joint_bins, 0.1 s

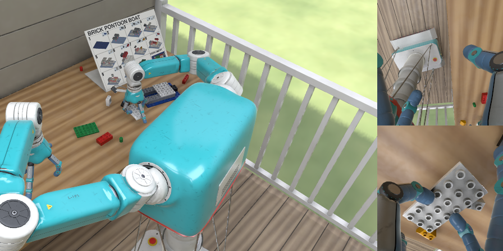R joints 54 56 -54 110 -107 93 -9, 433 -254 62, 1 -1 -100, -35 -94 0, 30, tips 0 -18 113, 78 0 121, 0 25 114, -82 0 119. L joints 114 95 -89 128 -62 91 83, 331 331 301, 1 0 -100, 87 49 0, 73, tips 0 43 123, 94 0 111, 0 -43 123, -93 0 111. Torso joints 392. Base. Camera -287 727 1134, 30 -66 -68, -86 -50 10

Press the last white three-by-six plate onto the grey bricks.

125 138 132 124 132 125 119 30 128 128 128 128 128 128 128 128 128 128 128 128 128 128 128 128 128 128 128 147 128 128 128 128 128 128 128 128 128 128 128 128 128 128 128 128
